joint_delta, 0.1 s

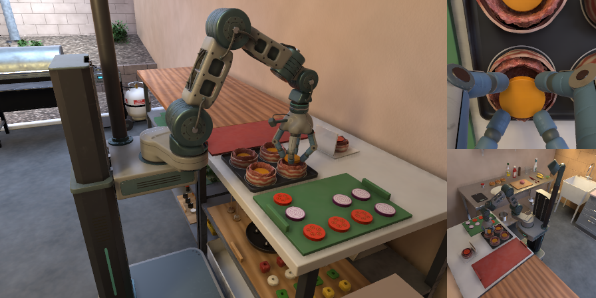R joints 72 -70 18 110 0 52 -47, 474 -169 67, 0 0 -100, 70 71 0, 47, tips 0 -33 157, 34 0 157, 0 34 157, -33 0 157. Torso joints 584. Base. Camera -99 -903 527, 35 83 -44, 92 -39 1

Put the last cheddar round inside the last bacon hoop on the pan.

R500502502498498501499485t500505499i493500498m500491497r507500498 B500500500
